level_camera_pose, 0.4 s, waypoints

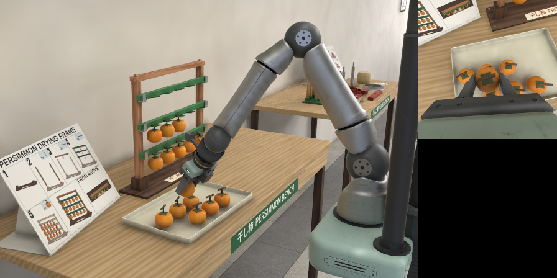R -73 597 1426, -43 82 37, 65 0 76, 51. Base. Camera 714, 0 29 96, 100 0 0
R482649607457582537565500576051 B500500500

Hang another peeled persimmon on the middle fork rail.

R484641642457582537565500576049
